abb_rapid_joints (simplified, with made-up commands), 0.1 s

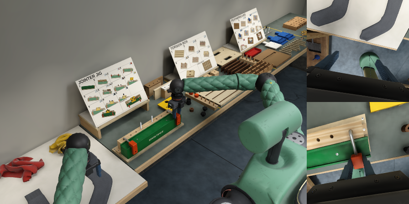R joints 90 54 -91 103 89 -88 50, 784 -301 105, 0 0 -100, 0 -100 0, 29. L joints 103 78 -86 121 101 -103 45, 599 450 273, 0 0 -100, 0 -100 0, 110. Torso joints 629. Base. Camera -220 821 1264, 60 -56 -58, -69 -72 -3
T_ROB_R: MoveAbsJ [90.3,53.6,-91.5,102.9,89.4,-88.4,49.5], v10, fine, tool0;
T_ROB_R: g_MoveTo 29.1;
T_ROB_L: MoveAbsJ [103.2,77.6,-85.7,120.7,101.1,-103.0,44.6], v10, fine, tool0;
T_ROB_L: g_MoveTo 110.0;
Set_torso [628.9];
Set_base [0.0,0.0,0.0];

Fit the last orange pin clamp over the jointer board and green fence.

T_ROB_R: MoveAbsJ [90.3,53.6,-91.5,102.8,89.4,-88.4,49.5], v20, fine, tool0;
T_ROB_R: g_MoveTo 42.1;
